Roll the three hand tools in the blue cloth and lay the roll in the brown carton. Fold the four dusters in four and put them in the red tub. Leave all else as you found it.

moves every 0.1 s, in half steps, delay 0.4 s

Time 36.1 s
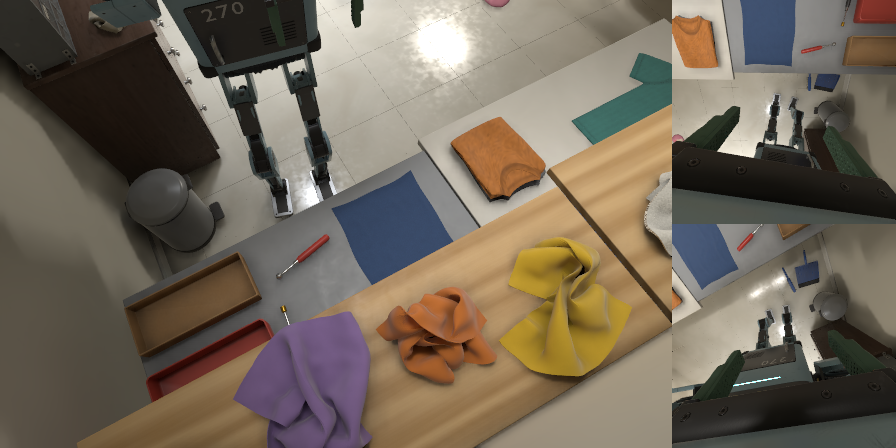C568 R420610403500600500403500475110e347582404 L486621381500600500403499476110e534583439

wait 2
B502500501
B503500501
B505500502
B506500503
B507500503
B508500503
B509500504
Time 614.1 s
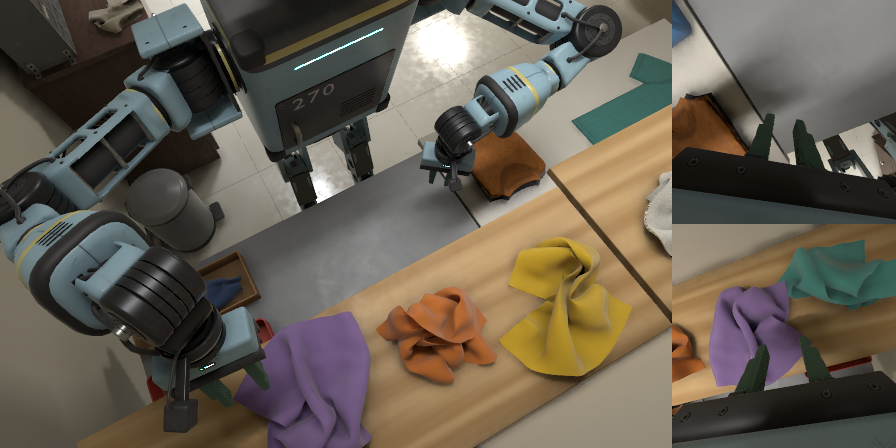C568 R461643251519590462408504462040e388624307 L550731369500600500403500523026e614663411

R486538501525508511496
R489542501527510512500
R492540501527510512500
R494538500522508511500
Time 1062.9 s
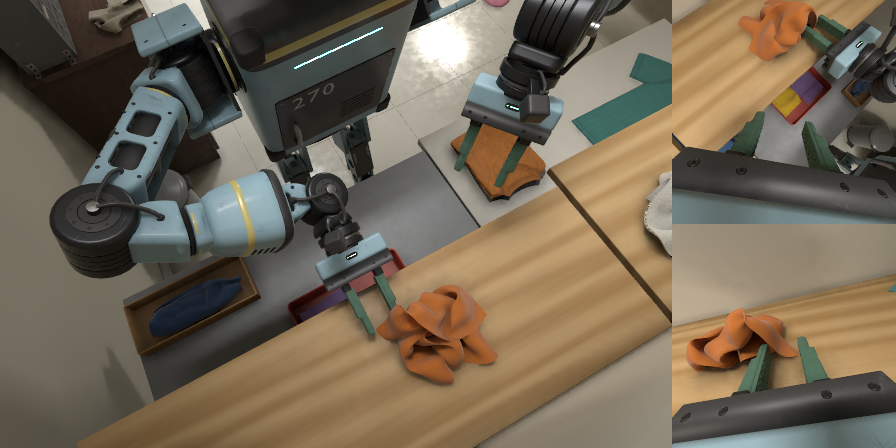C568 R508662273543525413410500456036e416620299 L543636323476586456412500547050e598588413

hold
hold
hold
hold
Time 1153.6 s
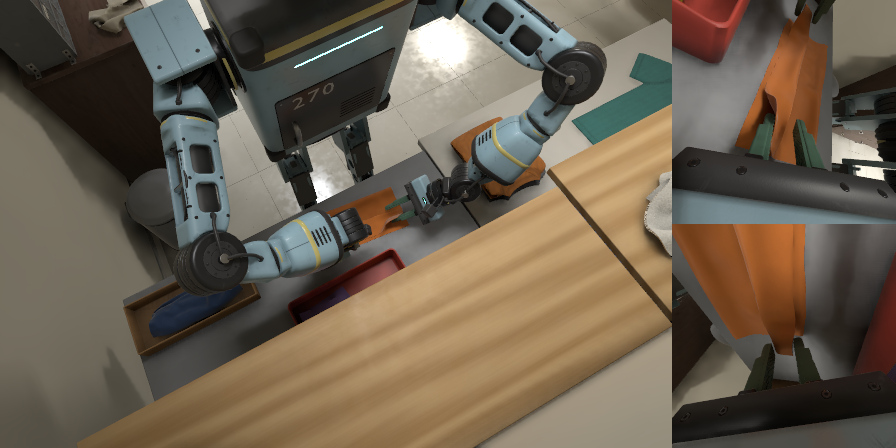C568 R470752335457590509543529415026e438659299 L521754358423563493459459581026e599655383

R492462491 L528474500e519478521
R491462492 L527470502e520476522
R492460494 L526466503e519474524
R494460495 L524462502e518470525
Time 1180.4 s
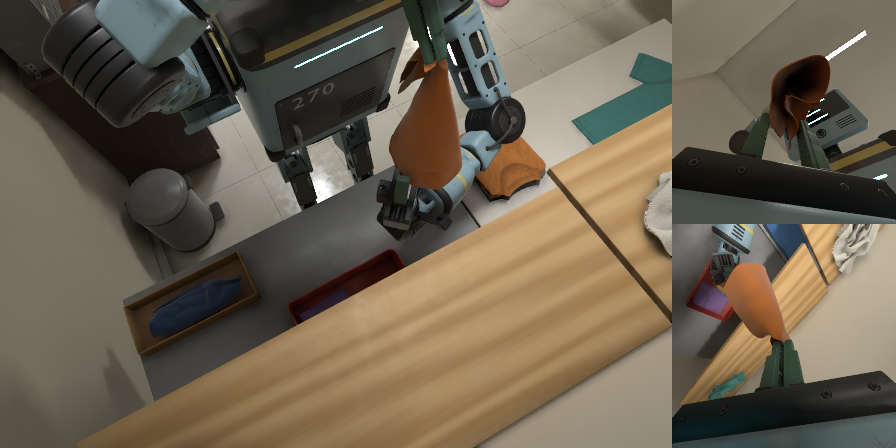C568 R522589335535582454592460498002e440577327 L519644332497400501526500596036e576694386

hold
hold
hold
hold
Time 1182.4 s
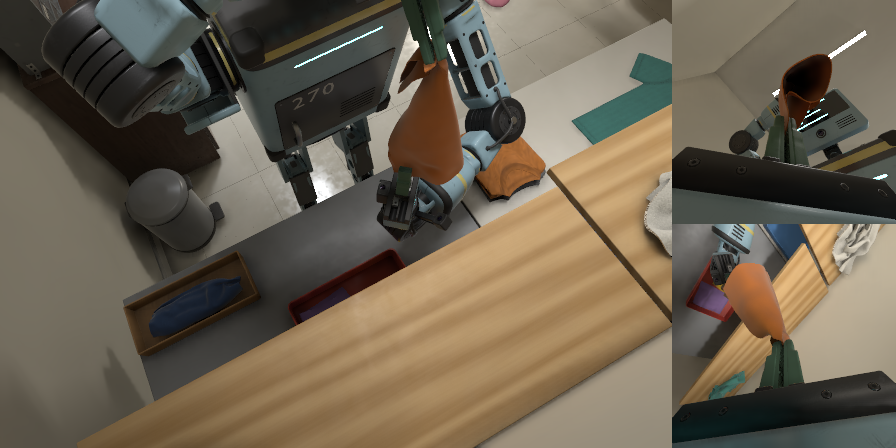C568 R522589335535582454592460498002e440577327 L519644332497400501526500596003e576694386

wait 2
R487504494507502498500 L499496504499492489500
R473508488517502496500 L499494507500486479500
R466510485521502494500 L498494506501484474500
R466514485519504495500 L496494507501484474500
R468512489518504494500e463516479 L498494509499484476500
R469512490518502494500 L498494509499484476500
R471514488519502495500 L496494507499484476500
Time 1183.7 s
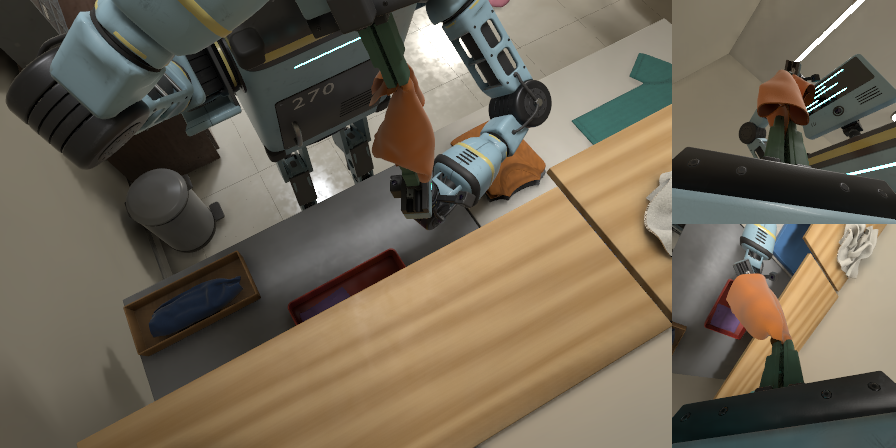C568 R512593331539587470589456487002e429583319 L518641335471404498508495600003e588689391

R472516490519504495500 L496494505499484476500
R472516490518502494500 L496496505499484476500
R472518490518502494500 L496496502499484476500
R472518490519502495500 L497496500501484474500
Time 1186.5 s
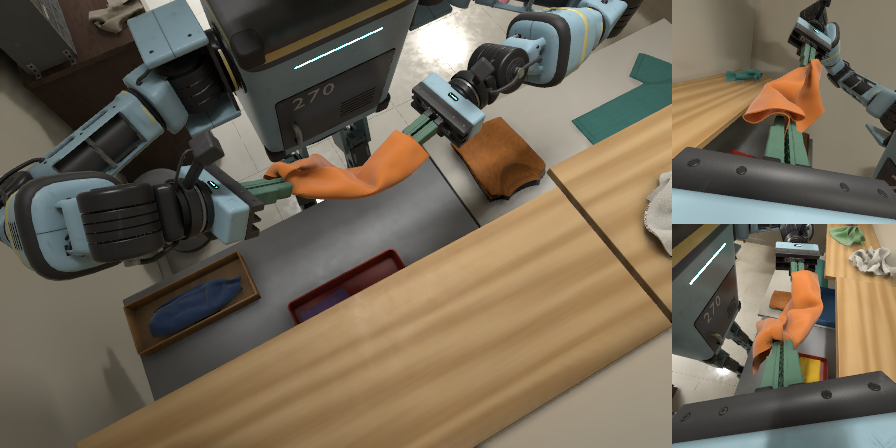C568 R475628317565559547570477432002e376633313 L514638336422511438438500578003e618646415

R502548501519504495500 L503510503516502477500
R500548503518502494500 L502510504518502476500
R500550503518502494500 L503508503518502476500
R502548501518504494500 L503506503518502479500
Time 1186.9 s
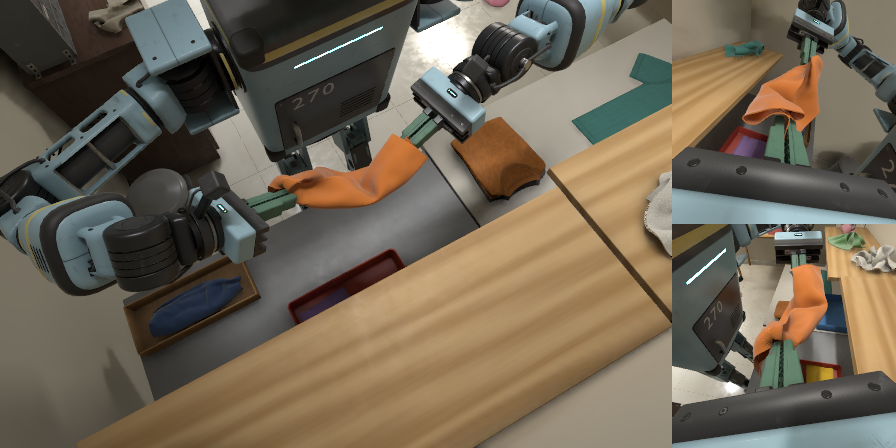C568 R475636318568551553568483429002e371638317 L514640336424530442439500579003e617629414

R502548501517504496500 L503506503518502479500
R500546503518502497500 L503506505518502476500
R500544503518502497500 L505506504516502474500
R503542503513502497500 L503504503515504476500
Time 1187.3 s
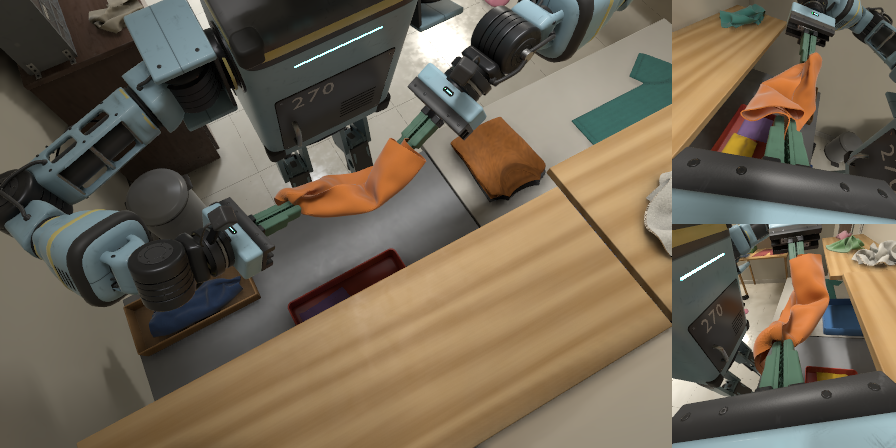C568 R475649318571538559566492425002e368642320 L515642337432553449441501581003e615622411

R507544504507502498500 L500504503516508477500
R512542507 L499500502515510476500
R518542510 L494496500514508478500
R522542514e513508487 L493492499514508478500e462462468
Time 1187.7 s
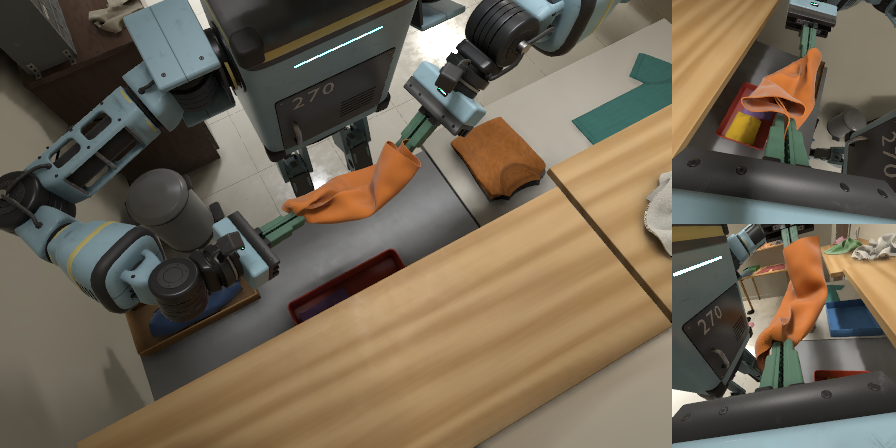C568 R475659319574528562564500423002e367646321 L516643338442570459443501582003e611615406

R526540516 L491492498515510476500e459462465
R528538516 L491492498515510476500e457468464
R527536515 L491490498512510479500e458470470
R516522509 L493494499506506487500
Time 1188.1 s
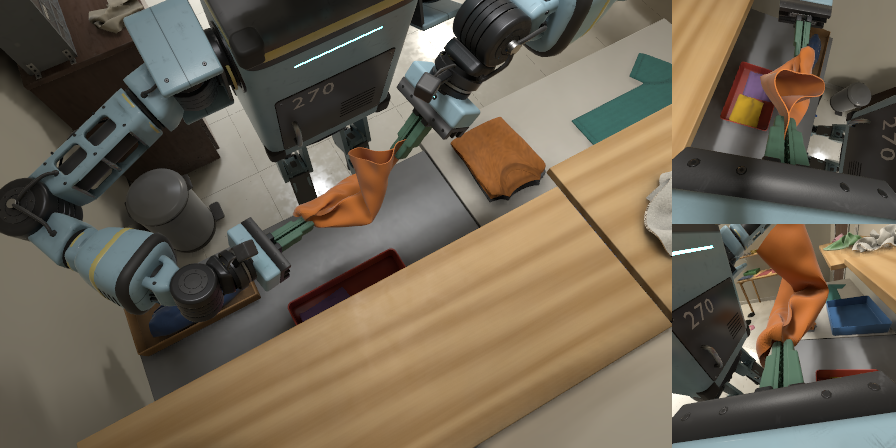C568 R479668321574526562564501423002e368649321 L515643338453583471448500586003e605609399

R505508504
hold
hold
hold
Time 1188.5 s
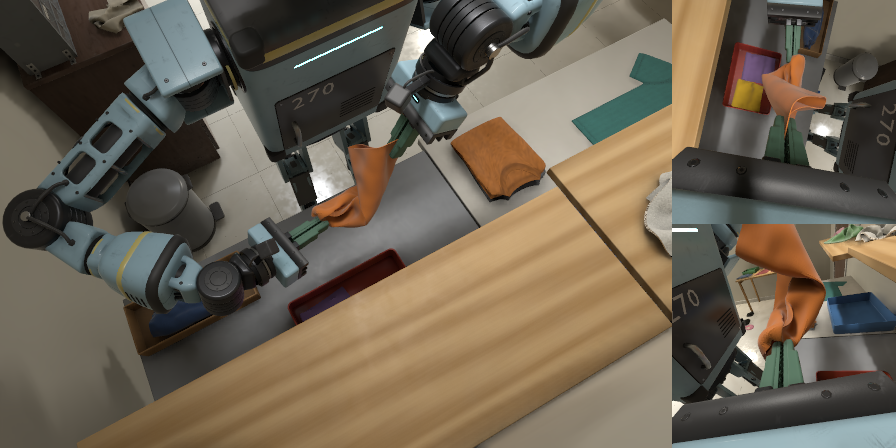C568 R484676324574526562564501423002e371652318 L513641338466592483455500589003e595602391

hold
hold
R501500498500500500528
hold
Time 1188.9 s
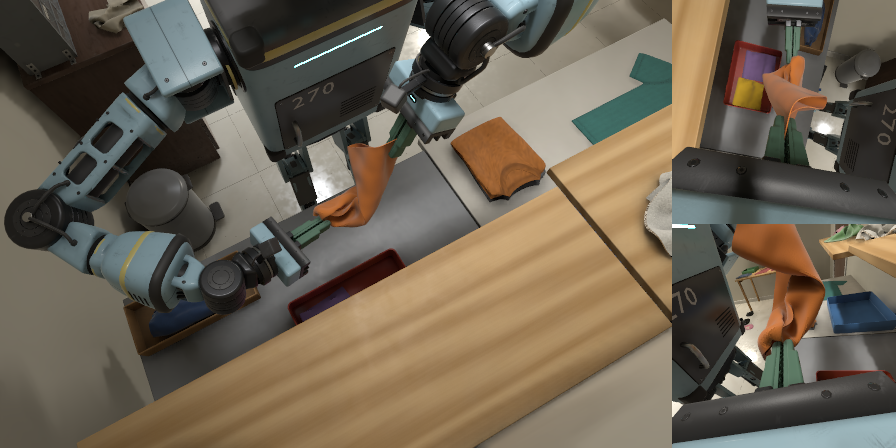C568 R485677324574526562564501423002e372652317 L513641338467593483455500589003e594601391

R500500500
hold
hold
hold
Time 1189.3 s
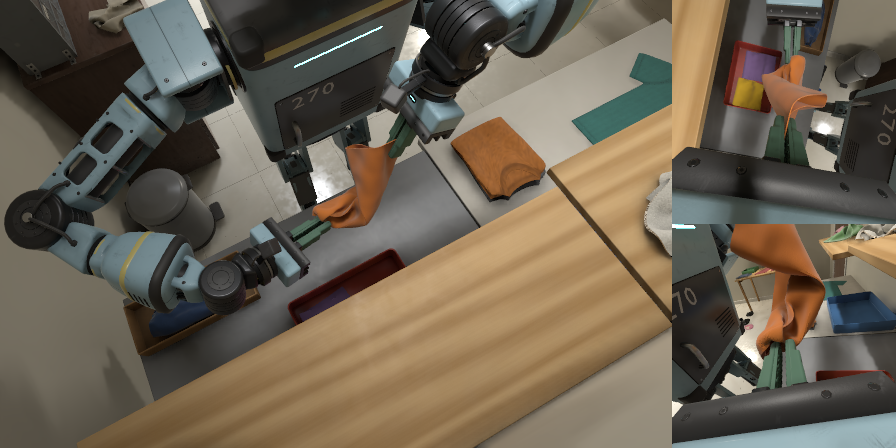C568 R485677324574526562564501423014e372652317 L513641338467593483455500589003e594601391

hold
hold
hold
hold
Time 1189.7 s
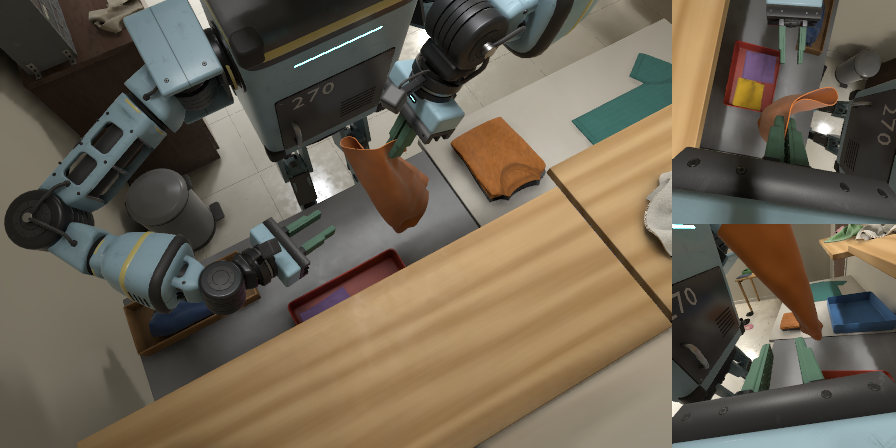C568 R485677324574526562564501423030e372652317 L513641338467593483455500589003e594601391

hold
hold
R485490493500500500525
R472480487
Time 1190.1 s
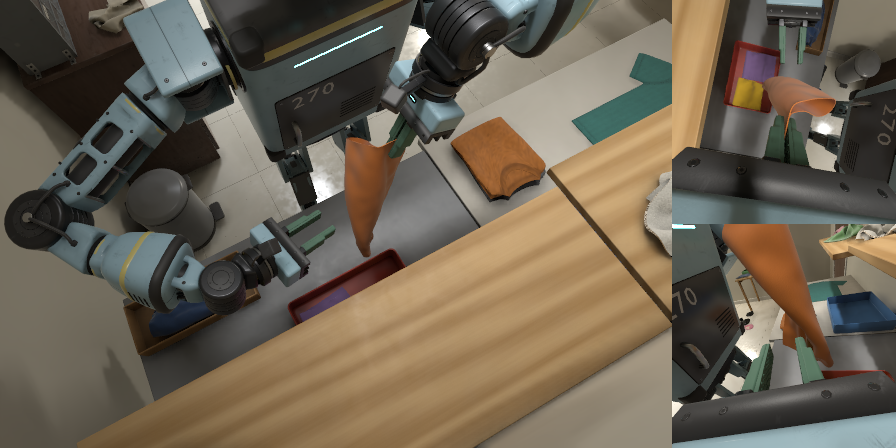C568 R485677324574526562564501423030e372652317 L513641338467593483455500589003e594601391

R467476483
R467478483
R466478482
R469478484
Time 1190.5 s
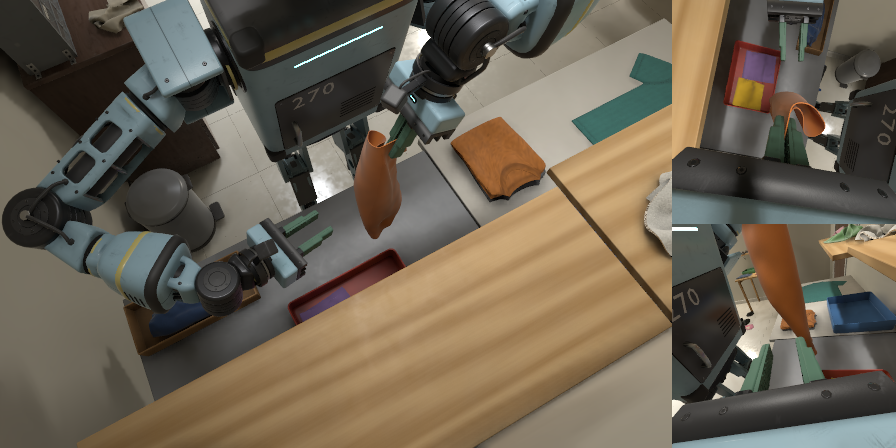C568 R483675323574526562564501423039e371652318 L513641338466593483455500589003e594601391

R482486490
R494496498
hold
hold
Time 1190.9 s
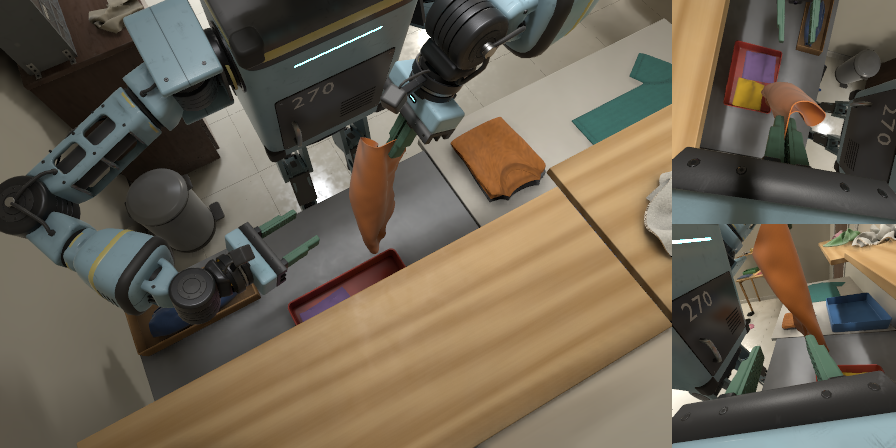C568 R475670319574527561564501423055e367649322 L513641338466593483455500589003e594601391

hold
hold
hold
hold
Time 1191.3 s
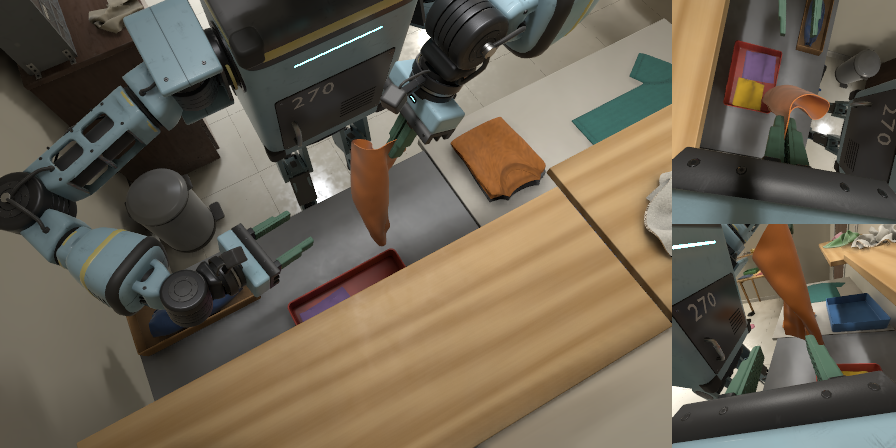C568 R474669318574526562564501423055e366648323 L513641338467593483455500589003e594601391

hold
hold
hold
hold
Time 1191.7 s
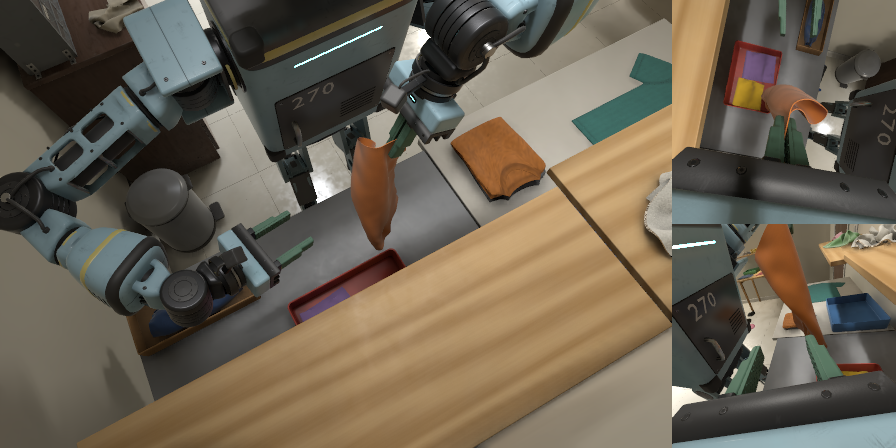C568 R474669318574526562564501423055e366648323 L513641338467593483455500589003e594601391

hold
hold
hold
hold
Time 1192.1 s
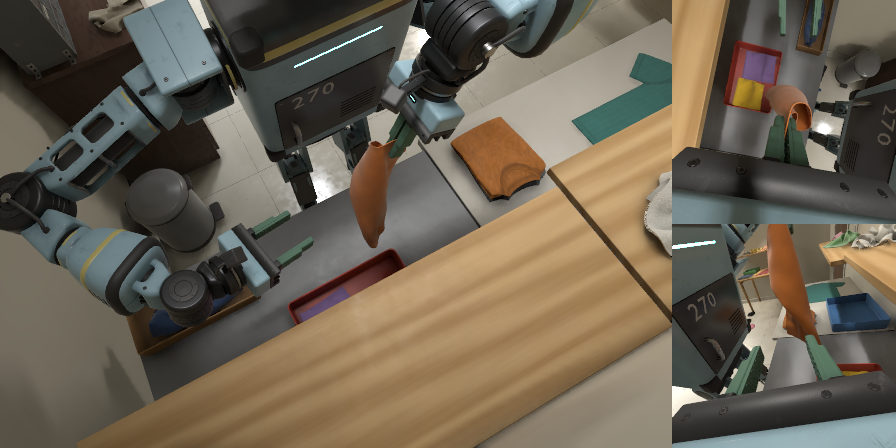C568 R474669318574526562564501423055e366648323 L513641338467593483455500589003e594601391

hold
hold
hold
hold
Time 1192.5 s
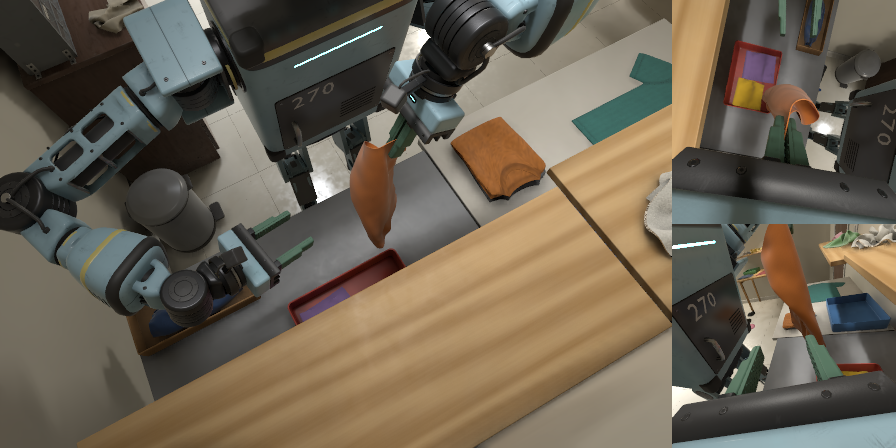C568 R474669318574526562564501423055e366648323 L513641338467593483455500589003e594601391

hold
hold
hold
hold
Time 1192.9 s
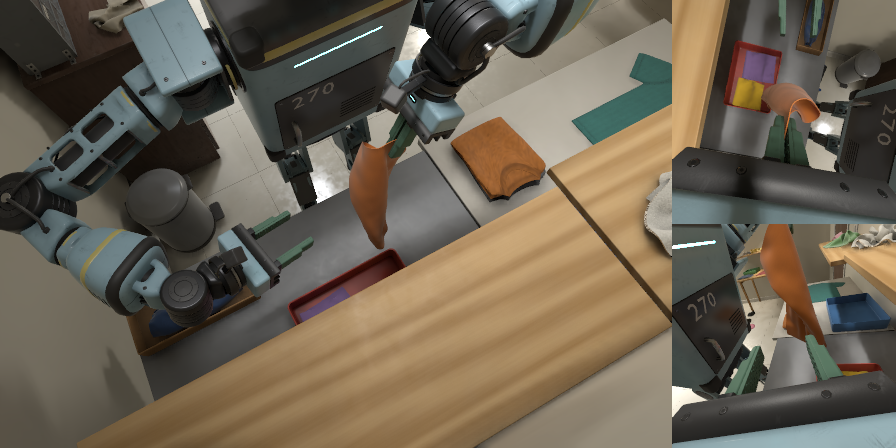C568 R474669318574526562564501423055e366648323 L513641338467593483455500589003e594601391

hold
hold
hold
hold
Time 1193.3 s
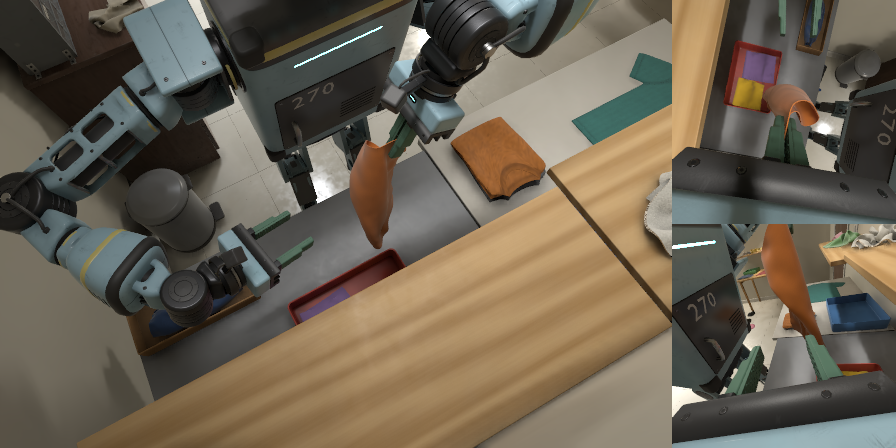C568 R474669318574526562564501423055e366648323 L513641338467593483455500589003e594601391

hold
hold
hold
hold
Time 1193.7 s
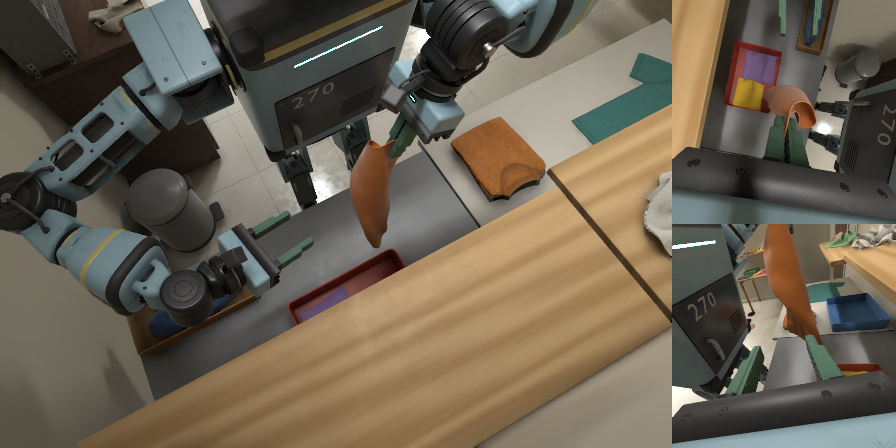C568 R474669318574526562564501423055e366648323 L513641338467593483455500589003e594601391

hold
hold
hold
hold
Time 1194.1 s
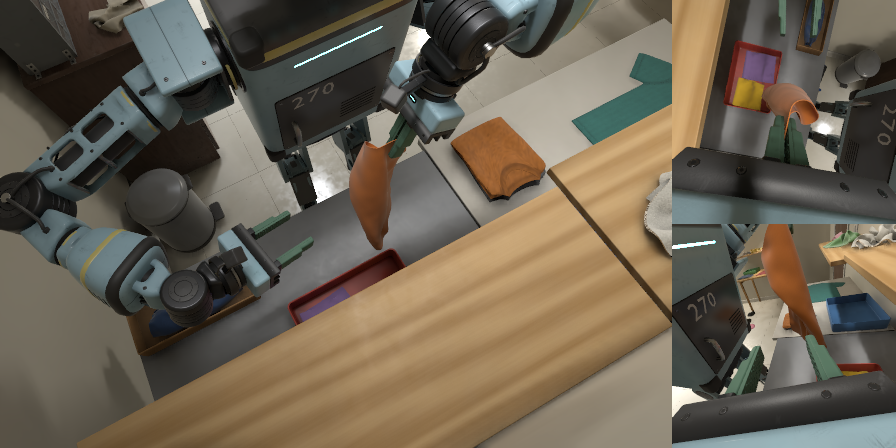C568 R474669318574526562564501423055e366648323 L513641338467593483455500589003e594601391

hold
hold
hold
hold
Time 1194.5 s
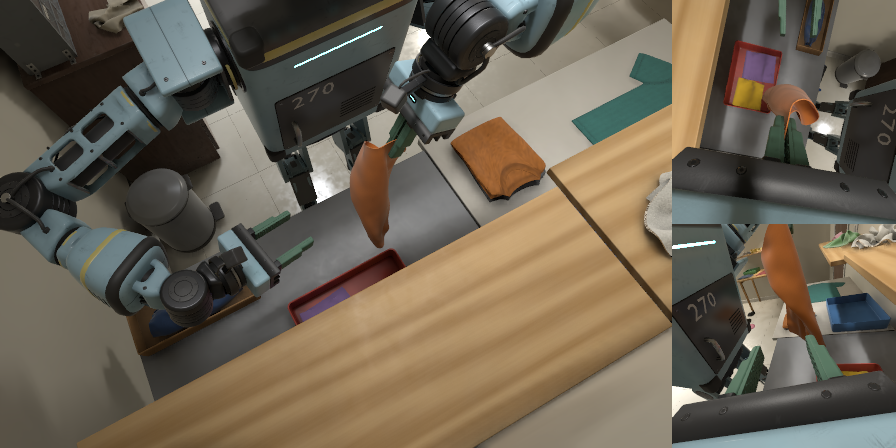C568 R474669318574526562564501423055e366648323 L513641338467593483455500589003e594601391

hold
hold
hold
hold
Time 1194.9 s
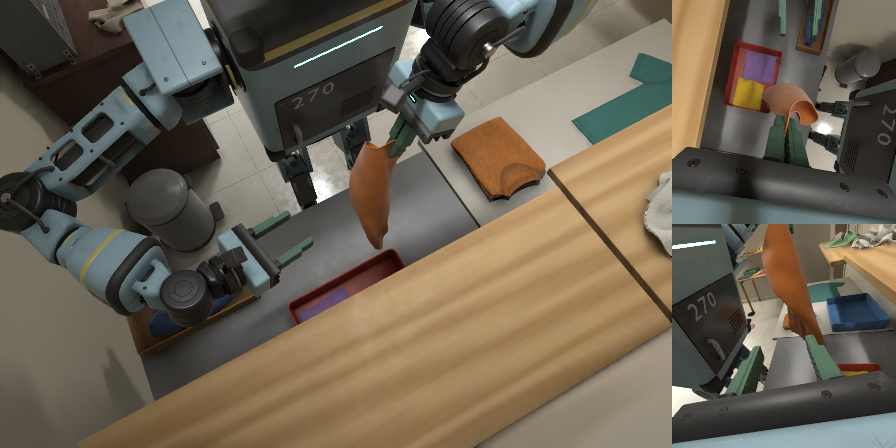C568 R474669318574526562564501423055e366648323 L513641338467593483455500589003e594601391

hold
hold
hold
hold
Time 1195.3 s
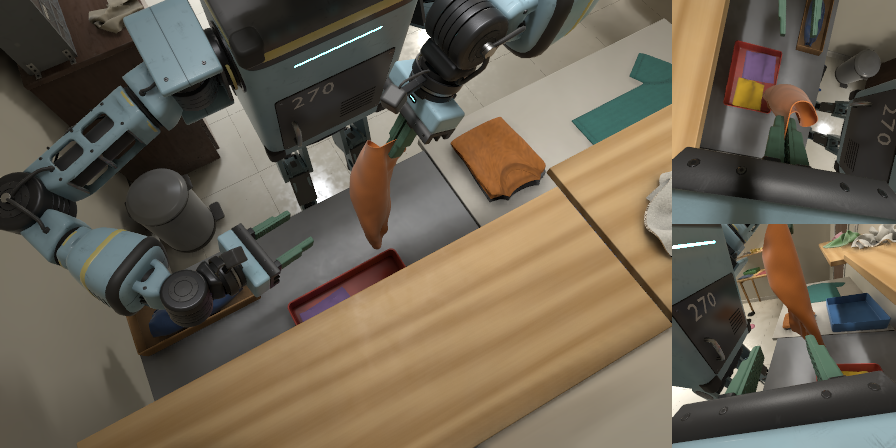C568 R474669318574526562564501423055e366648323 L513641338467593483455500589003e594601391

hold
hold
hold
hold
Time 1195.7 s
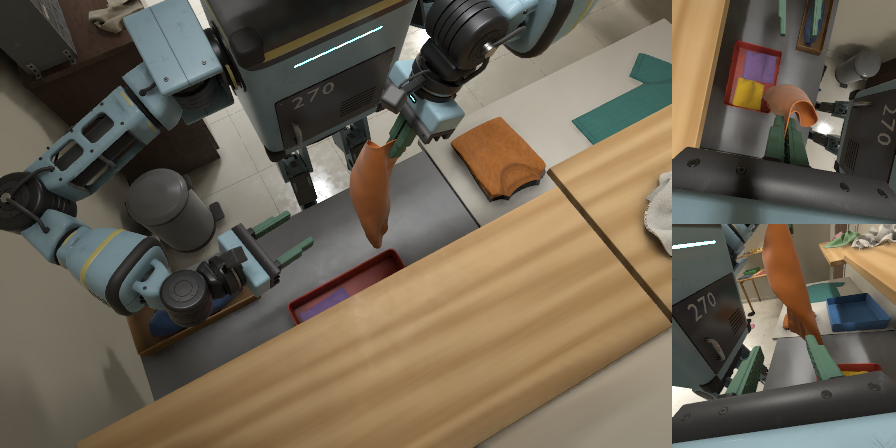C568 R474669318574526562564501423055e366648323 L513641338467593483455500589003e594601391

R503492503 L506500502505500491500
R508484506 L509498505510502482500
R510482506 L510498506510502479500
R510484506 L510498506510502479500
R509484508 L510498506510502479500
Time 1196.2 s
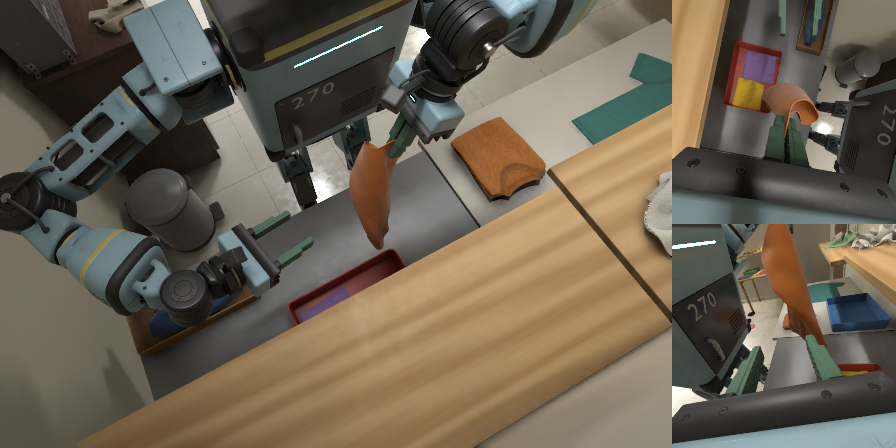C568 R474669318574526562564501423055e366648323 L513641338467593483455500589003e594601391

R509482508 L510498506510502479500
R509482508 L510498506510500479500
R510482506 L512498507510500479500
R509482505 L512498507510502479500
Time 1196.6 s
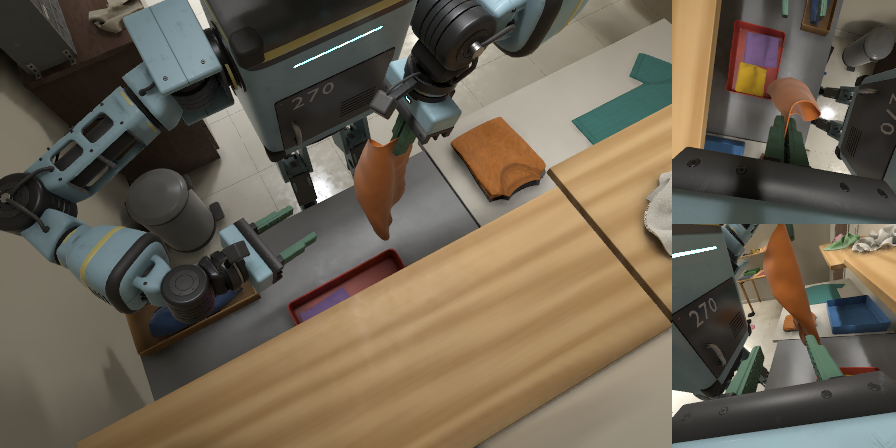C568 R476665320574526562564501423055e366648322 L515641339480597490456500590003e589597388

R508482506 L510498506510502479500e471480494
R509482508 L510498506508502481500
R509482508 L509496508510502479500
R510484506 L510496506510502479500
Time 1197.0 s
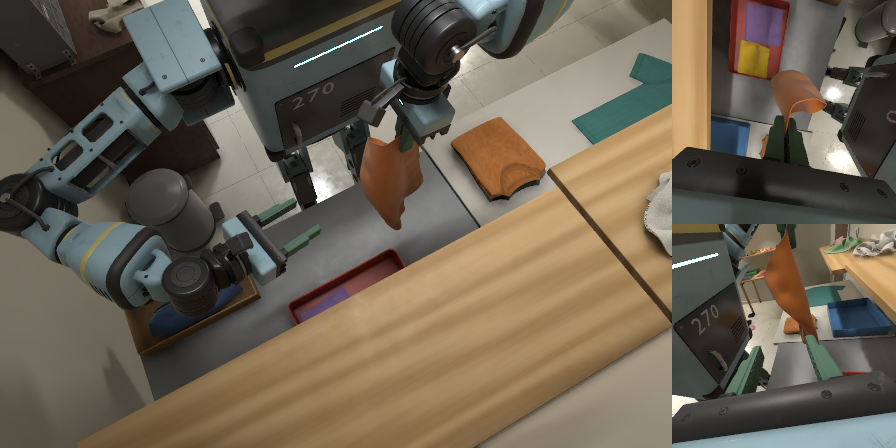C568 R478662321574527562564501423055e367647321 L517641341495600497456501590003e583593386

R510484506 L510496506510502479500
R510482506 L510496506510502479500
R508482506 L512496507510502479500
R508482506 L511496509511502481500e469476500
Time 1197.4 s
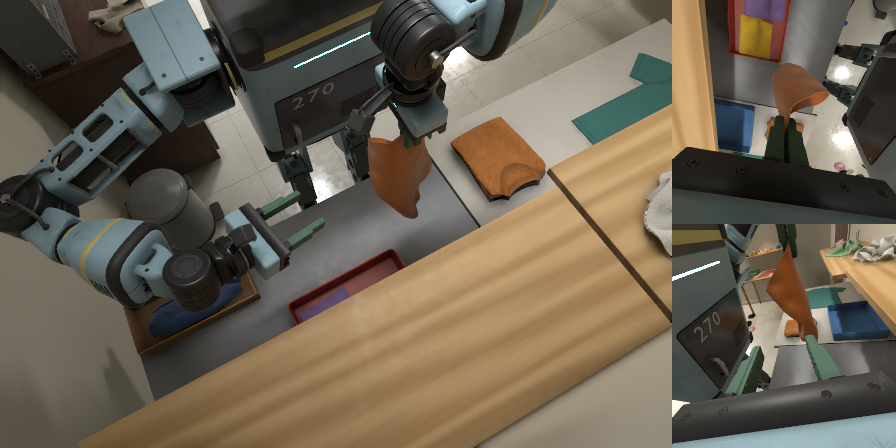C568 R479658323574527562564501423055e368647320 L519640342509600503458501591003e577590384

R508484506 L509496508510500482500e462472508
R505490504e504494495 L505496504505500488500e475480508
hold
hold
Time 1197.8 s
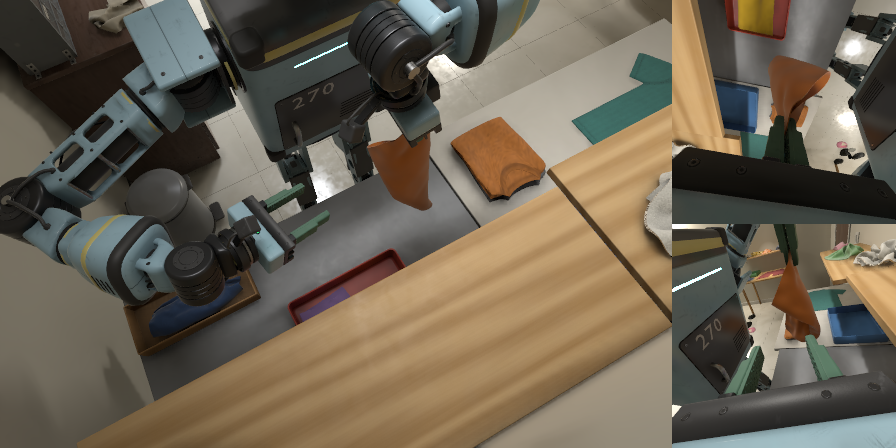C568 R482654324574527562564501423055e369646319 L522639344526596511459500591003e571588382

R502504501500500500500
hold
R500500500
hold
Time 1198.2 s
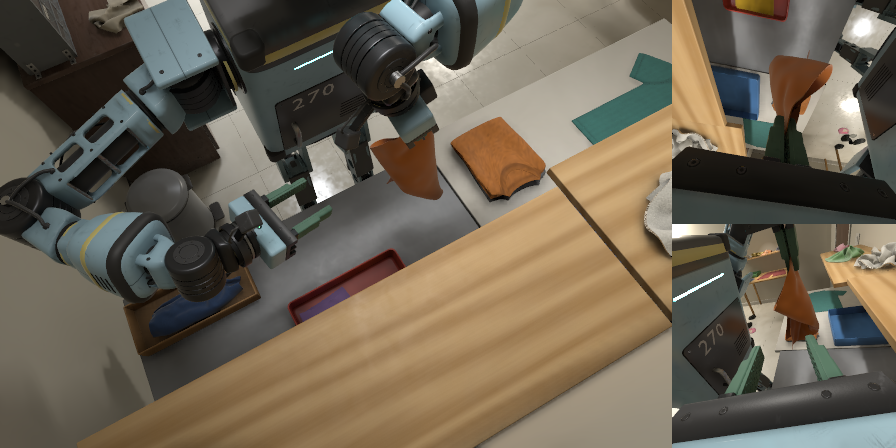C568 R483651325574527562564500423055e370645318 L523638345535593515460500591003e565584383

hold
hold
hold
hold
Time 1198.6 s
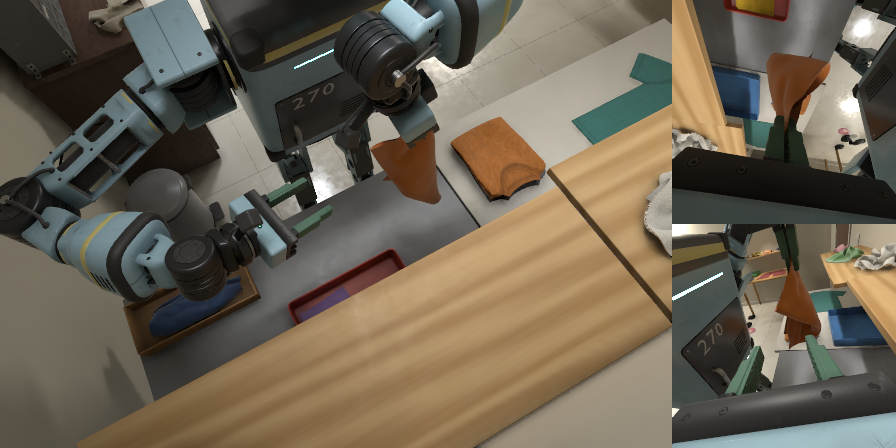C568 R483651325574527562564500423055e370645318 L523639345534593516459500591003e566584383

hold
hold
hold
hold
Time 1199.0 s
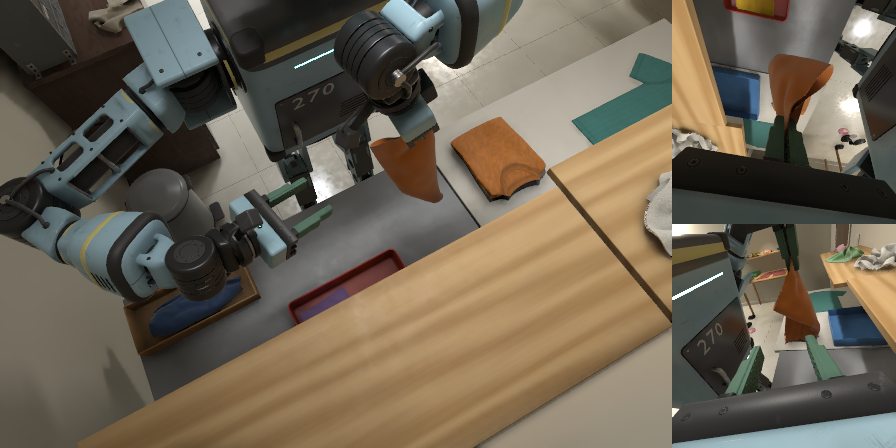C568 R483652325574527562564500423055e370645318 L523639345534593515459500591003e566584383

hold
hold
hold
hold
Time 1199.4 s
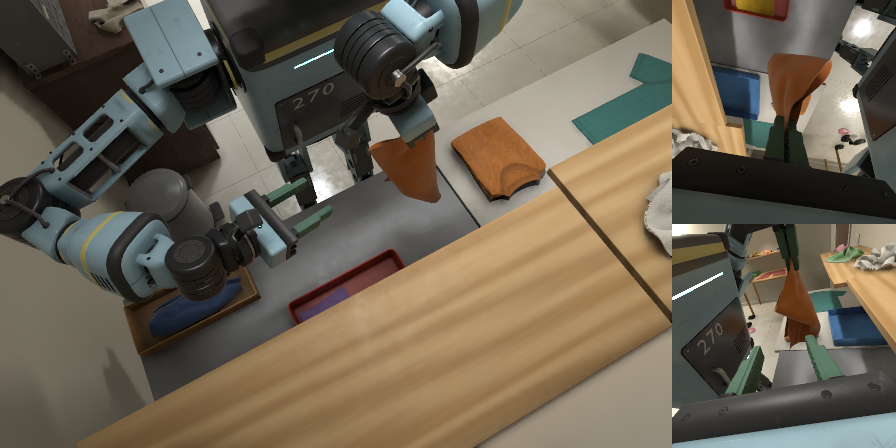C568 R483652325574527562564500423055e370645318 L523639345534593515459500591003e566584383

hold
hold
hold
hold
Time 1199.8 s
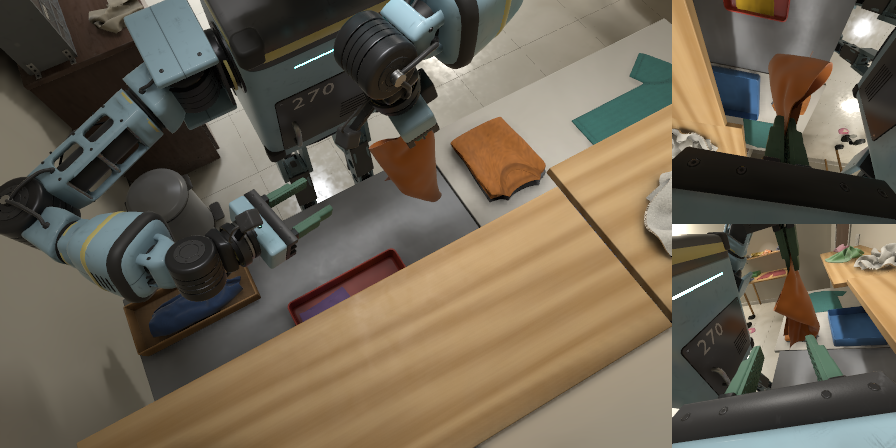C568 R483652325574527562564500423055e370645318 L523639345534593515459500591003e566584383

hold
hold
hold
hold
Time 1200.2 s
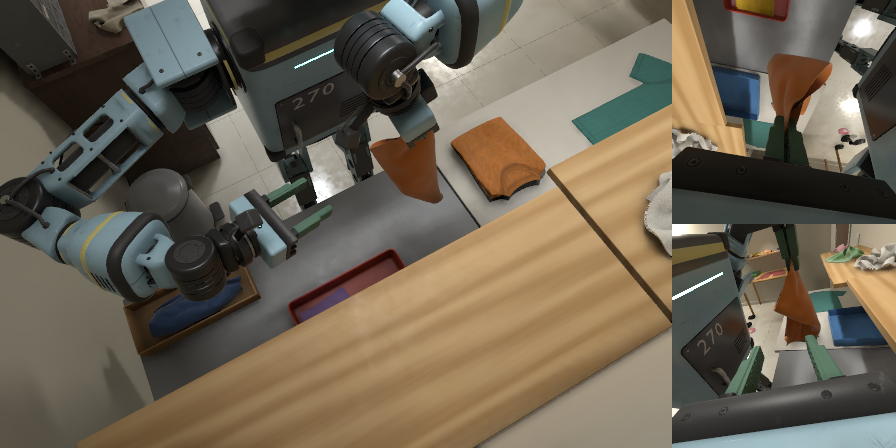C568 R483652325574527562564500423055e370645318 L523639345534593515459500591003e566584383

hold
hold
hold
hold
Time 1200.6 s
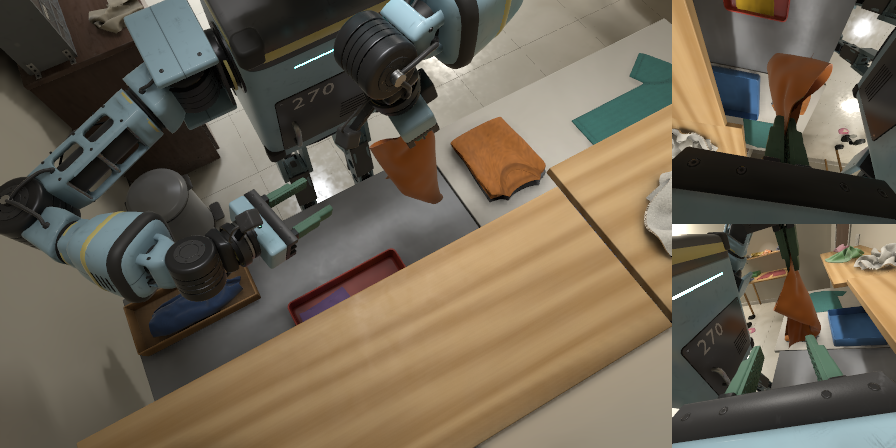C568 R483652325574527562564500423055e370645318 L523639345534593515459500591003e566584383

hold
hold
hold
hold
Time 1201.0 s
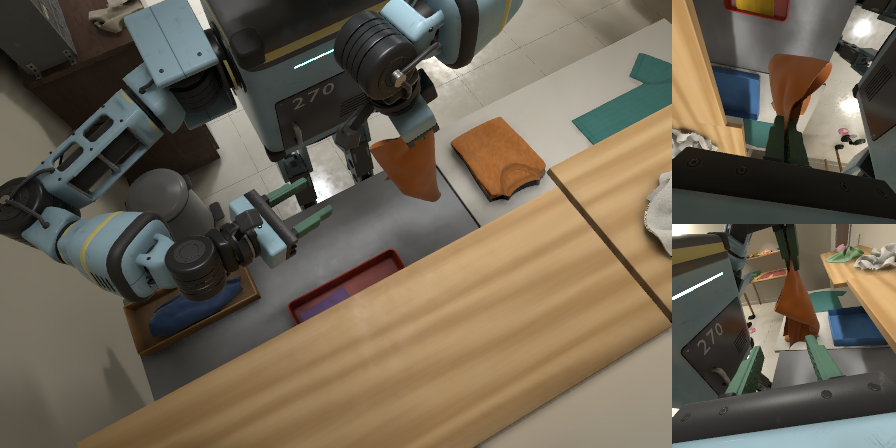C568 R483652325574527562564500423055e370645318 L523639345534593515459500591003e566584383

hold
hold
hold
hold
